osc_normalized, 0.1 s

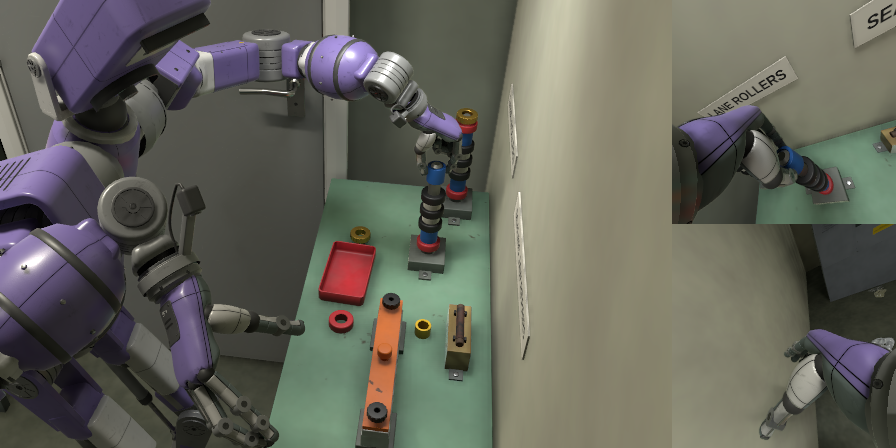R 397 -376 1258, 85 7 -52, -7 -97 -25, 96, tips 15 -12 123, 21 106 124, 4 106 125, -13 107 122. L 546 343 1019, 0 0 -100, -96 -29 0, 19, tips 15 -22 124, 15 -67 126, 7 -44 63, -10 -42 56. Base. Camera 519 -823 1852, -11 75 -65, 99 15 0

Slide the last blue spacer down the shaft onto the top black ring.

[0.000, 0.000, 0.000, 0.000, 0.000, 0.000, -1.00, 0.000, 0.000, 0.000, 0.000, 0.000, 0.000, 0.000, 0.000, 0.000, 0.000, 0.000, 0.000, 0.004, 0.001, -0.016, -0.089, -0.027, 0.002, 0.93, 0.000, 0.000, 0.000, 0.000, 0.000, 0.000, 0.000, 0.000, 0.000, 0.000, 0.000, 0.000, 0.000, 0.000, 0.000]
